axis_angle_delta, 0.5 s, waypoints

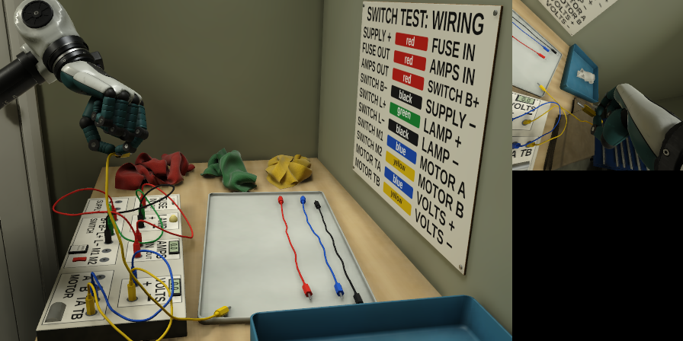R 471 -602 286, -11 -37 -92, 83 -55 12, 0, tips 17 38 107, 19 51 108, 6 45 62, -10 43 56, -22 42 51. Base. Camera 405 -1344 503, 33 89 -31, 94 -35 0

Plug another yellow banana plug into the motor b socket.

position: 5.5 4.7 2.3; rotation: -0.64 0.18 0.74 13.1; gripper: 0.1; thumb: 0.2 1.2 -0.7; index: 0.3 -1.1 -0.7; middle: 0.0 0.0 0.1; ring: 0.0 0.0 0.0; little: 0.0 0.0 0.0
base: 0.0 0.0 -0.1
